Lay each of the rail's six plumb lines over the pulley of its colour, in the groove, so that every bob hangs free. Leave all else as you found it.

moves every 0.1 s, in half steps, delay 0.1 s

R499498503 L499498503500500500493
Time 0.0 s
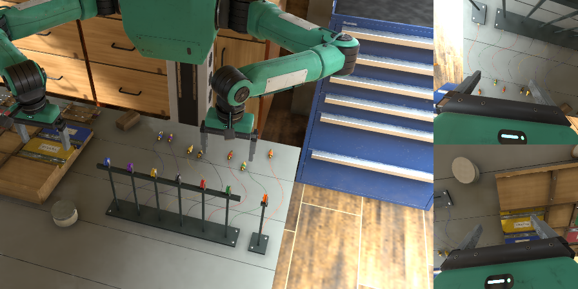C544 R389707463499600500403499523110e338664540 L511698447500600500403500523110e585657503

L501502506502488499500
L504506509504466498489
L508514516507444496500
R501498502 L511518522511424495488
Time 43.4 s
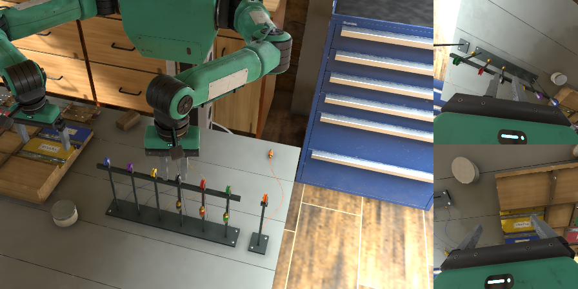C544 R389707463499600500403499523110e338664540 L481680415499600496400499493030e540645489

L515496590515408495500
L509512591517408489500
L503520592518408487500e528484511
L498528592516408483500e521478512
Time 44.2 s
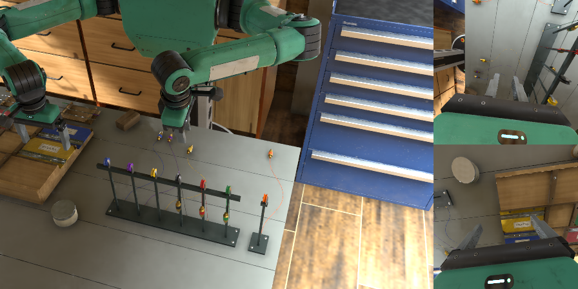C544 R389707463499600500403499523110e338664540 L484685452508598520484521404030e557640494

L502560590511412468500e512508501
L501570589510416466500e509510500
L500576582508424467500
L501580575506430466500
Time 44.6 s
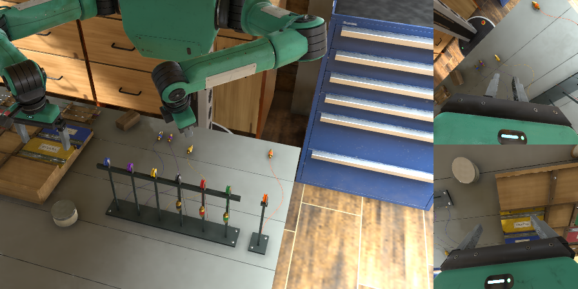C544 R389706463499600500403499523110e338664540 L484697470512593533548524415030e560640495

L501580566505438469500
L501582562503444470500
L501574553503454474500e492532488
L501562542501464479500
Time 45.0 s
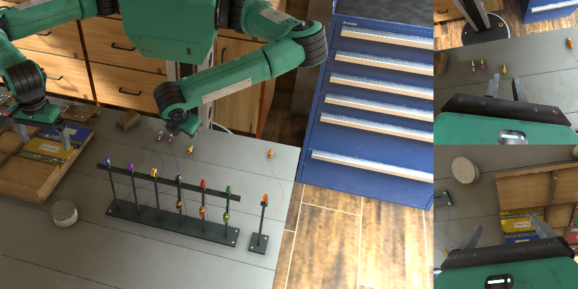C544 R389707463499600500403499523110e338664540 L484715485515589543585511448030e560644493

L501546529500476487500
L500526518500486491500
L500512509500492496500
hold
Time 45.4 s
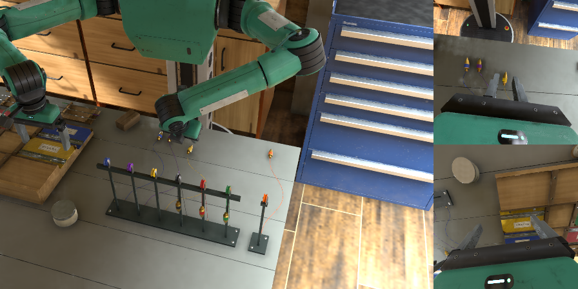C544 R389707463499600500403499523110e338664540 L484725491517587547594500466030e559648492

hold
L501498502
hold
hold
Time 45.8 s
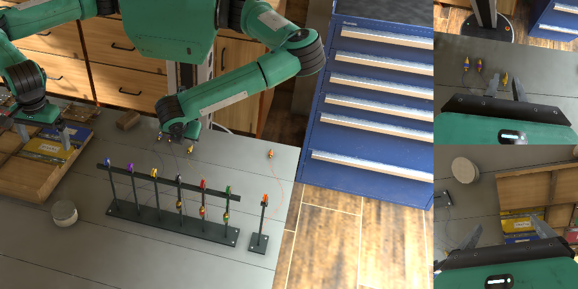C544 R389707463499600500403499523110e338664540 L484726491517586547594500467030e559649492

hold
hold
hold
hold
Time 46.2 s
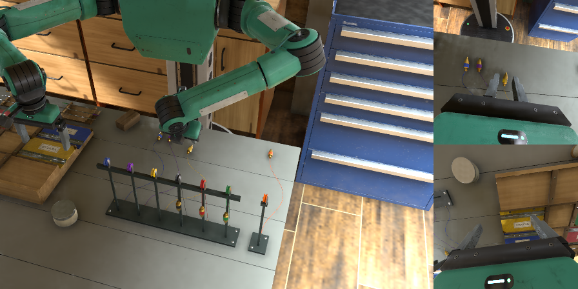C544 R389707463499600500403499523110e338664540 L484726491517586547594500467030e559649492

L504514509
L507530514
L508542512
L505544506
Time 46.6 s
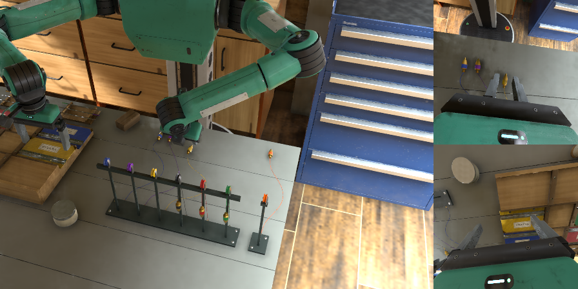C544 R389707463499600500403499523110e338664540 L485729493517586547594500467030e560650492

L502534504
L499518503500502500500
hold
L501500502
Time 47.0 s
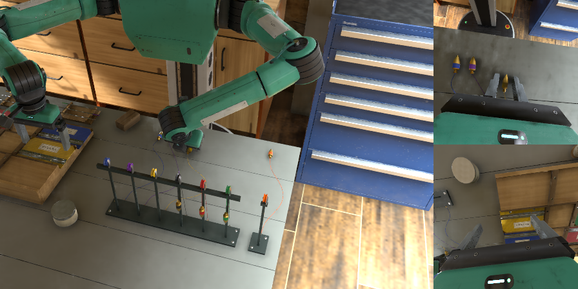C544 R389707463499600500403499523110e338664540 L485736493517586548594500467030e559654491

L501498502498500501470
hold
hold
hold
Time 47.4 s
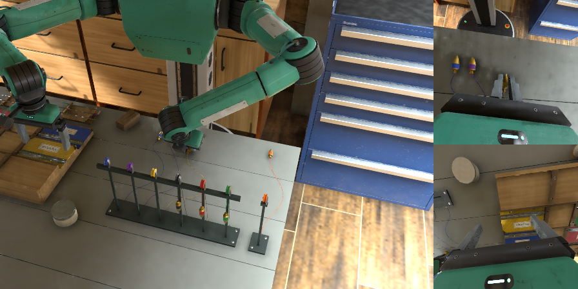C544 R389707463499600500403499523110e338664540 L485737493517587547594500466012e559654491

hold
hold
L501482497502506504500
L502460490502512508500
L504434485503526514500
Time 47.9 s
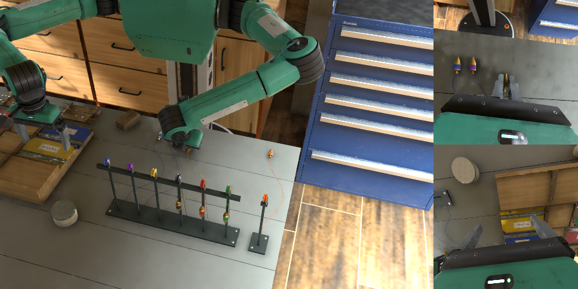C544 R389707463499600500403499523110e338664540 L485734492517587547593502464012e559654491

L506414481503542523500
L510404480498558532500e526468516
L514402480493572539500e535470521
L516410479489580541500e537478522
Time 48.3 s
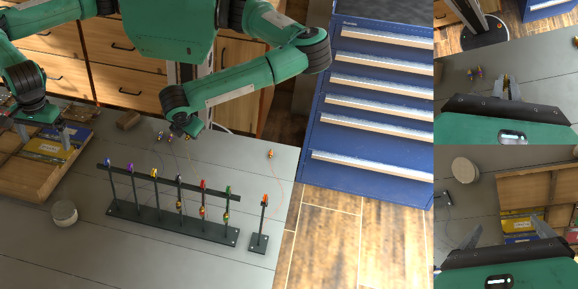C544 R389707463499600500403499523110e338664540 L487716488515590541573518434012e564648494

L514422478488582539500e534488519
L509426473486586536500e528490515
L504430471485588532500e520490513
L499432467483588528500
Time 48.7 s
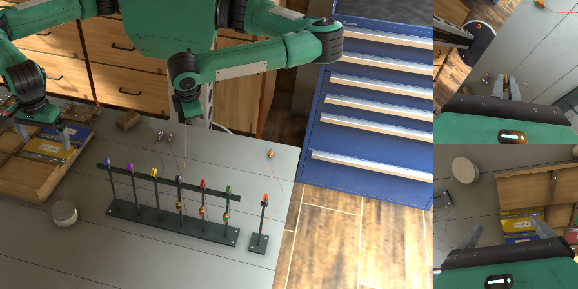C544 R389706463499600500403499523110e338664540 L489700483509597524516523404012e572644498

L492434461483590524500
L487436451482590518500
L481440443480590514500e481490494
L475442435481590511500e473488491
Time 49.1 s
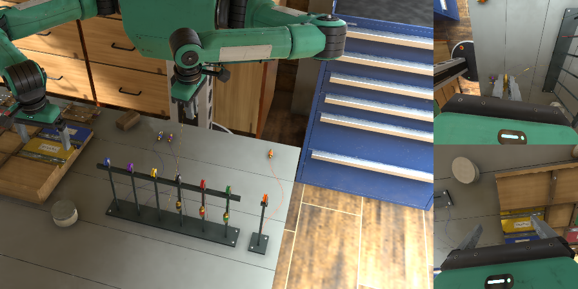C544 R389707463499600500403499523110e338664540 L487686473503600507451508413012e574643500

L471442427479592508500e467488487
L467444418478592504500e459490484
L462446414476590501500
L459452402476586496500
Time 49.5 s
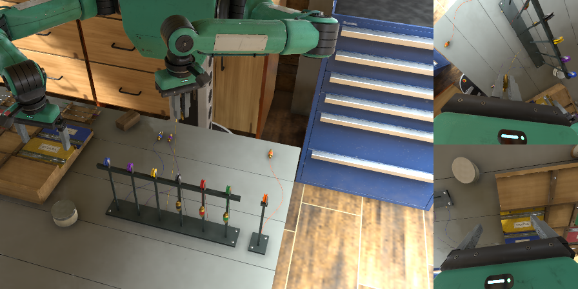C544 R389707463499600500403499523110e338664540 L481675457498600492408495462012e567640497

L457458394475578494500
L457468394479562494500
L460476401484548495500
L469488419488532495500
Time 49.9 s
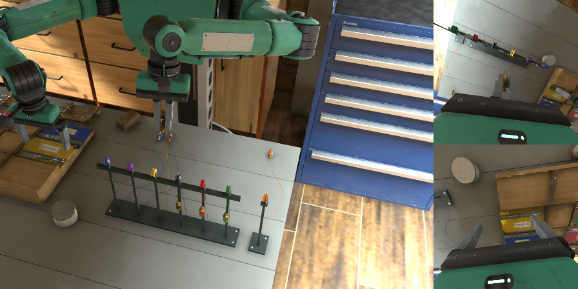C544 R389707463499600500403499523110e338664540 L472666435494598480401497514012e554639493

L478492437490520498500
L489496459493512499500
L494498478
L496498493497502499500
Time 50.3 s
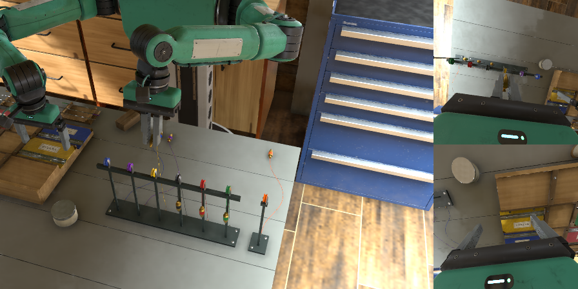C544 R389707463499600500403499523110e338664540 L468665423493597475404500528012e544638491

hold
L502498504500500500500
hold
hold
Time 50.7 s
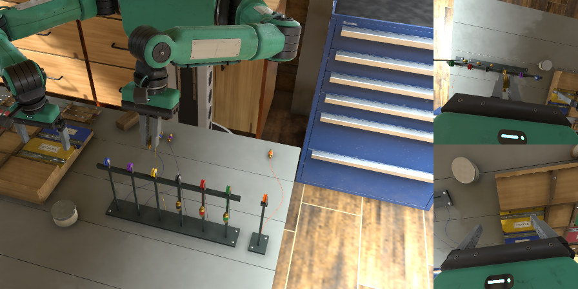C544 R389707463499600500403499523110e338664540 L467665422493597475404500528012e542638491

L501498502
hold
hold
hold
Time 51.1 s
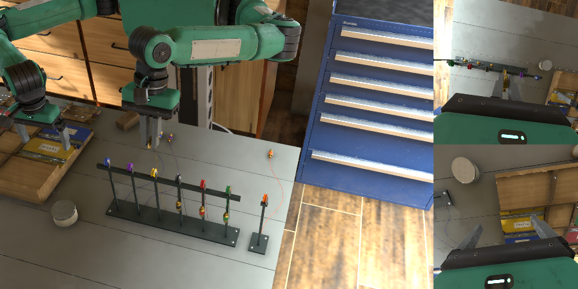C544 R389707463499600500403499523110e338664540 L467665422493597475404500528012e542638491

hold
hold
hold
hold
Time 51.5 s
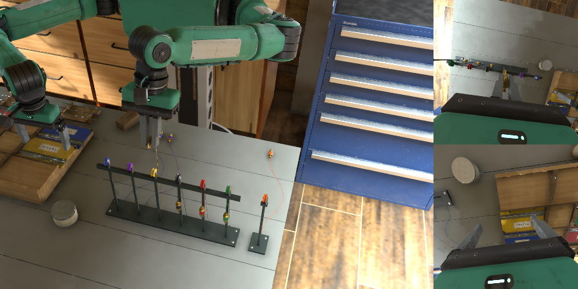C544 R389707463499600500403499523110e338664540 L467665422493597475404500528012e542638491

hold
hold
hold
hold
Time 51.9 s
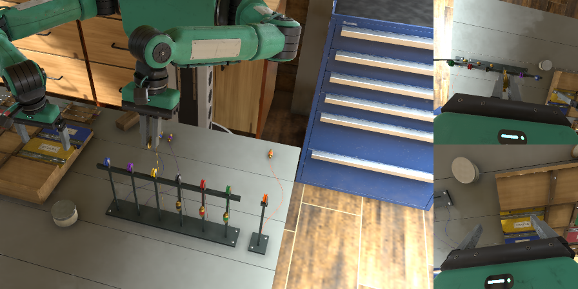C544 R389707463499600500403499523110e338664540 L467665422493597475404500528012e542638491

hold
hold
hold
hold
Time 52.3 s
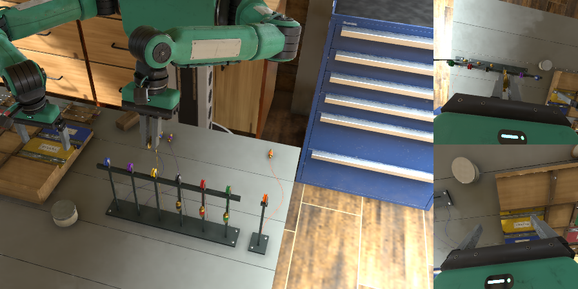C544 R389707463499600500403499523110e338664540 L467665422493597475404500528012e542638491

hold
hold
hold
hold
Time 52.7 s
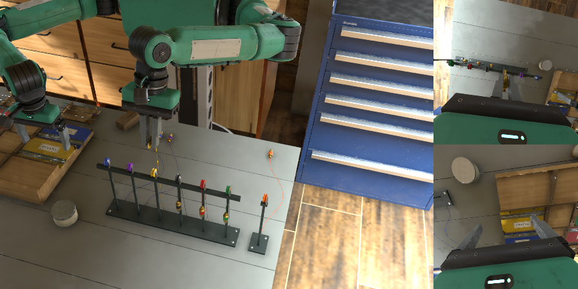C544 R389707463499600500403499523110e338664540 L467665422493597475404500528012e542638491

hold
L500498500
L497500488
L493500477
L491504469
L489510463498500501500
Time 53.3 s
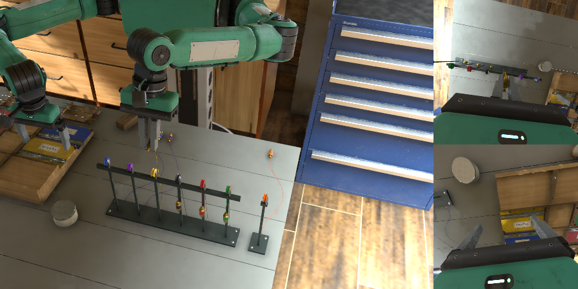C544 R389707463499600500403499523110e338664540 L466665419493597475404500528012e539639490

L488526457
L487544455
L490568462
L494588474502500499500
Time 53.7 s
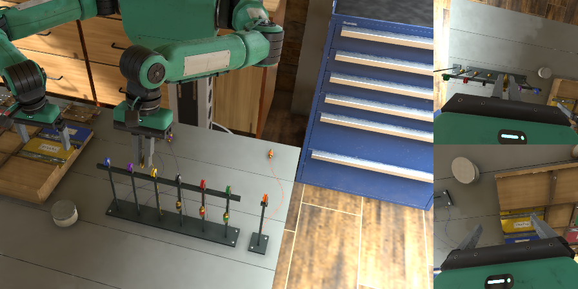C544 R389707463499600500403499523110e338664540 L463671410492597475404500528012e531642489

L498602487508500498500
L501606502515500495500
L504598518522500494500
L507584528523500493500
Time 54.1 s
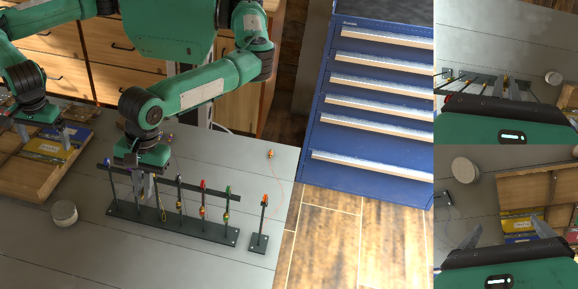C544 R389707463499600500403499523110e338664540 L463692406494598481404500528012e527652486

L510566529522500494500
L509550527520500495500
L505532520513500496500
L503516512
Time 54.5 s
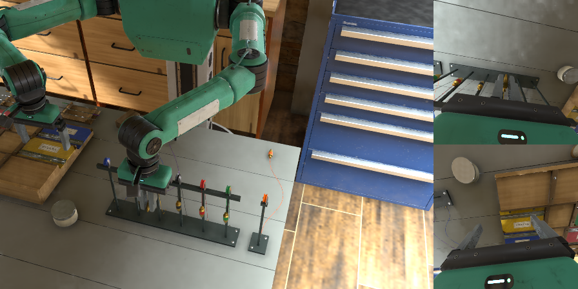C544 R389707463499600500403499523110e338664540 L464707411499600497404500528012e524660485

L504504507502500499500
hold
hold
L499498503
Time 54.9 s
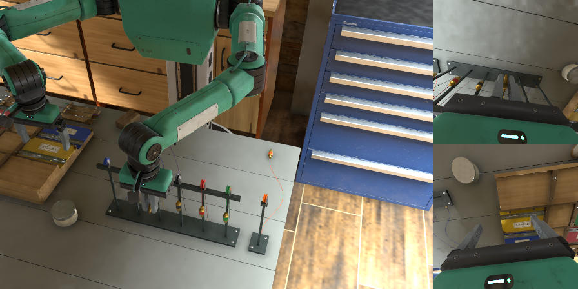C544 R389707463499600500403499523110e338664540 L464710412500600500404500528012e523661485

hold
hold
hold
hold
